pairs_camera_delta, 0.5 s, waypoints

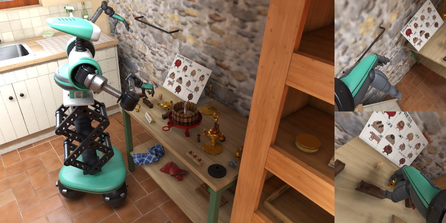R -132 -114 2119, 17 82 54, 88 -38 29, 16, tips 15 25 124, 15 69 125, 7 43 74, -10 40 66, -21 38 59. L -369 -644 2266, 0 84 54, -95 17 -26, 96, tips 15 12 123, 21 -106 124, 4 -106 125, -13 -107 122, -28 -104 102. Base. Camera 1889, -1 -84 -55

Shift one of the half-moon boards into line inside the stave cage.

R: position x=+80 y=+1 z=-95 rotation rx=-0.1 ry=+0.1 rz=+0.3 grip=-16 thumb thumb_x=+0 thumb_y=+11 thumb_z=+0 index index_x=+1 index_y=-12 index_z=+0 middle middle_x=+0 middle_y=+0 middle_z=+0 ring ring_x=+0 ring_y=+0 ring_z=-1 little little_x=+0 little_y=+0 little_z=+0 | L: position x=+1 y=+1 z=+0 rotation rx=+0.1 ry=+0.0 rz=-0.1 | base forward=+0 left=+0 turn_left=+0.0
